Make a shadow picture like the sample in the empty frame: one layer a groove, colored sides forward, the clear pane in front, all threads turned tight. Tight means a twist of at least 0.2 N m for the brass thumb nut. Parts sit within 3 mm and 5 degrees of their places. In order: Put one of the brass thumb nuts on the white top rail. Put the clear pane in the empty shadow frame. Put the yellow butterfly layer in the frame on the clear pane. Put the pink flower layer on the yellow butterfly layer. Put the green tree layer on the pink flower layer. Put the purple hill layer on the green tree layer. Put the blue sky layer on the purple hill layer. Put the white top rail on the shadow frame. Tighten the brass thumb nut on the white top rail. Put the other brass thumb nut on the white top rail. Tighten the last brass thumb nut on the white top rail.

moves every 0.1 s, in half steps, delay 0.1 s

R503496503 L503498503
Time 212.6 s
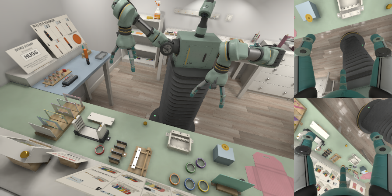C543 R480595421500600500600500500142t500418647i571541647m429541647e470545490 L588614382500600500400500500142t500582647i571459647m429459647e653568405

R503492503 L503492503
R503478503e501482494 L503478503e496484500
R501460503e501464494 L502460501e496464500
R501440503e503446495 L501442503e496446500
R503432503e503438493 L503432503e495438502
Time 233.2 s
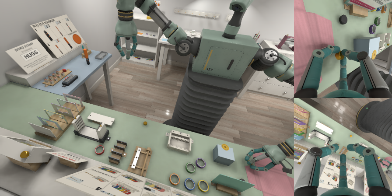C543 R483576405500600500596500472026t500479647i518510646m482510646e492527475 L647674324433574494428433483013t500504644i516492646m481490646e737606370

L511500529492534536500
L510500531491534538500
L509500528491536538500
L508502526493536539500
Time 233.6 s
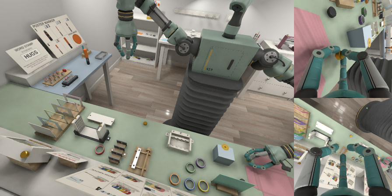C543 R484576405500600500596500472026t500479647i518510646m482510646e492527475 L648675329419559506441419499013t500504644i516492646m481490646e738611374

L506508520494530532500
L503518517496520522500
L503524512
L502518510
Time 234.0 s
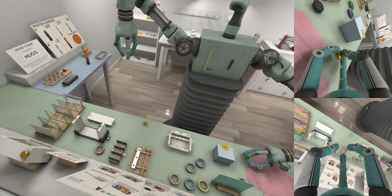C543 R483576405500600500596500472026t500479647i518510646m482510646e492527475 L648677332413547516454412508013t500504644i516492646m481490646e735617374

L501512507
hold
L501500503
hold
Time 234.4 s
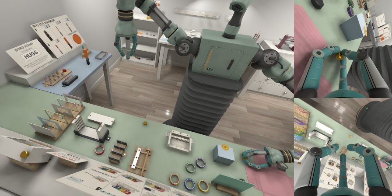C543 R483576405500600500596500472026t500479647i518510646m482510646e492527475 L649679333413547516454412508013t500504644i516492646m481490646e735618375

hold
L502498501
L502502501m512503495
L501504503
L501504503i488503495
L501504503m511504495
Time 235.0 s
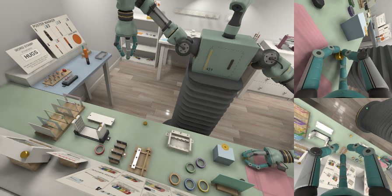C543 R483576405500600500596500472026t500479647i518510646m482510646e492527475 L649679333413547516454412508013t500504644i517492646m481490646e735618375

L502504501
L499504502
L499504502i488502495
L499504502
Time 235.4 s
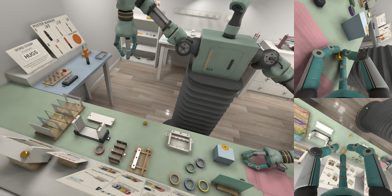C543 R483576405500600500596500472026t500479647i518510646m482510646e492527475 L649680333413547516454412508013t500504644i516492646m481490646e734619375

L501504503
hold
L501498503
Lt500497498
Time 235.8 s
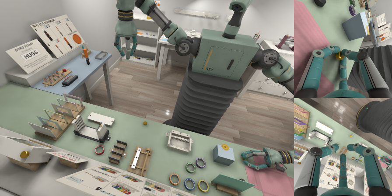C543 R483576405500600500596500472026t500479647i518510646m482510646e492527475 L649681333413546516454411508013t500504644i516492646m481490646e734619375

hold
hold
Lt500497499i488503495
hold
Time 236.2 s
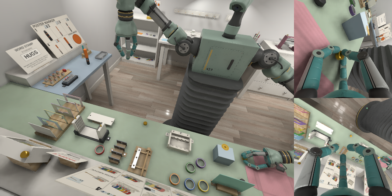C543 R483576405500600500596500472026t500479647i518510646m482510646e492527475 L649681333413547516454412508013t500505644i516492646m481490646e734619375

Li489503495m511503496
Lt500498499i495501498m505501498
Lt500500499i500499500m499500500
Lt500502500i501499500m499499500
